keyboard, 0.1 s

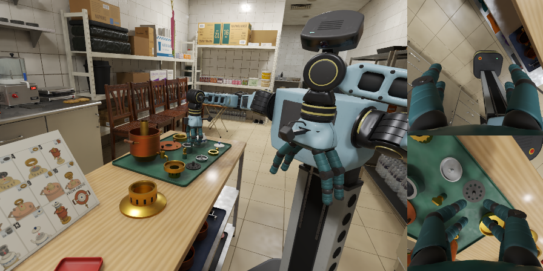R -31 368 1036, 0 100 -1, 35 -1 -94, 27, tips 19 -22 131, 19 21 131, -19 21 131, -19 -21 131. L 223 226 423, 0 100 0, -50 0 87, 112, tips 19 66 131, 19 -66 131, -19 -66 131, -19 66 131. Base. Camera 510, 1 31 95, 100 -5 0

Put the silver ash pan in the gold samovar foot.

R> d5 f9 w14 e1
